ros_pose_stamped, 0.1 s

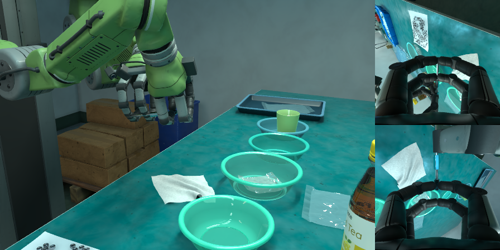R 535 -52 158, -5 56 -83, -34 77 54, 2, tips 18 -10 130, 18 8 130, -18 6 130, -18 -6 130. L 447 -87 146, 30 -67 -68, -11 69 -72, 0, tips 18 7 130, 18 -7 130, -18 -7 130, -18 8 130. Camera 864 -633 354, -45 83 -31, 88 48 0
right_pose: {position: {x: 0.5345, y: -0.0525, z: 0.1583}, orientation: {x: -0.170, y: 0.940, z: 0.293, w: 0.027}}
right_gripper: {position: 0.0021}
right_thumb: {thumb_x: 0.0184, thumb_y: -0.0096, thumb_z: 0.1301}
right_index: {index_x: 0.0184, index_y: 0.0085, index_z: 0.1305}
right_middle: {middle_x: -0.0184, middle_y: 0.0055, middle_z: 0.1302}
right_ring: {ring_x: -0.0184, ring_y: -0.0062, ring_z: 0.1303}
left_pose: {position: {x: 0.4470, y: -0.0870, z: 0.1457}, orientation: {x: -0.109, y: 0.910, z: -0.381, w: 0.122}}
left_gripper: {position: 0.0000}
left_thumb: {thumb_x: 0.0184, thumb_y: 0.0074, thumb_z: 0.1300}
left_index: {index_x: 0.0184, index_y: -0.0070, index_z: 0.1304}
left_middle: {middle_x: -0.0184, middle_y: -0.0071, middle_z: 0.1303}
left_ring: {ring_x: -0.0184, ring_y: 0.0076, ring_z: 0.1304}

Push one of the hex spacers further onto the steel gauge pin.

right_pose: {position: {x: 0.5268, y: -0.0551, z: 0.1565}, orientation: {x: -0.170, y: 0.940, z: 0.293, w: 0.027}}
right_gripper: {position: 0.0001}
right_thumb: {thumb_x: 0.0184, thumb_y: -0.0069, thumb_z: 0.1287}
right_index: {index_x: 0.0184, index_y: 0.0015, index_z: 0.1275}
right_middle: {middle_x: -0.0184, middle_y: -0.0005, middle_z: 0.1272}
right_ring: {ring_x: -0.0184, ring_y: -0.0012, ring_z: 0.1273}
left_pose: {position: {x: 0.4471, y: -0.0868, z: 0.1463}, orientation: {x: -0.108, y: 0.910, z: -0.380, w: 0.123}}
left_thumb: {thumb_x: 0.0184, thumb_y: 0.0004, thumb_z: 0.1260}
left_index: {index_x: 0.0184, index_y: 0.0090, index_z: 0.1184}
left_middle: {middle_x: -0.0184, middle_y: 0.0077, middle_z: 0.1194}
left_ring: {ring_x: -0.0184, ring_y: -0.0095, ring_z: 0.1184}
